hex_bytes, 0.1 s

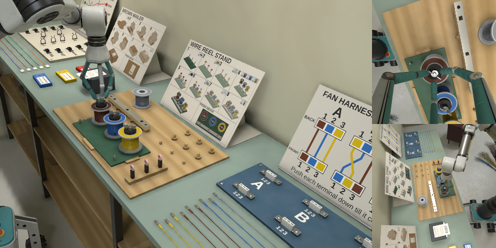R -285 626 1243, 0 100 -1, 99 0 -16, 28, tips 0 -20 198, 22 10 200, -15 9 198. Base. Camera 747, 2 50 86, 100 -5 0

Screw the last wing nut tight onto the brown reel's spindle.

8A58A68387FF8016ADC758007A080383C8228007BC821804800800800
